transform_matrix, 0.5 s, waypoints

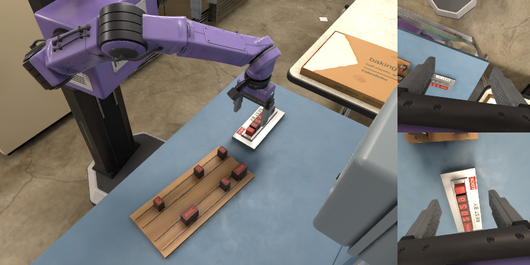R 543 0 114, 0 0 -100, -98 19 0, 83. L 298 169 310, 0 0 -100, 0 100 0, 94. Camera 698 -629 773, -30 57 -76, 88 47 0
right matrix: -0.187 -0.982 0.003 0.543 -0.982 0.187 0.004 0.000 -0.004 -0.002 -1.000 0.114; gripper: 0.083
left matrix: -1.000 0.000 0.000 0.298 0.000 1.000 0.000 0.169 0.000 0.000 -1.000 0.310; gripper: 0.094

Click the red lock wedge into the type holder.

right matrix: -0.188 -0.982 0.000 0.508 -0.982 0.188 0.000 0.035 0.000 0.000 -1.000 0.175; gripper: 0.094
left matrix: -1.000 -0.001 0.001 0.298 -0.001 1.000 -0.001 0.169 -0.001 -0.001 -1.000 0.310
